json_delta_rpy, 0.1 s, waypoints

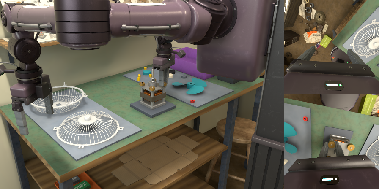R 388 -135 127, 0 0 -100, -1 100 0, 23. L 443 462 196, 0 0 -100, 33 -95 0, 110. Base. Camera -218 866 589, 54 -74 -41, -81 -58 -1

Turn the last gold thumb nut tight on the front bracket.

{"right": {"position": {"x": -0.2, "y": -0.8, "z": -0.1}, "rotation": {"roll": -0.1, "pitch": 0.0, "yaw": -0.1}, "grip": 0.30}, "left": {"position": {"x": 0.0, "y": -0.8, "z": 0.3}}}
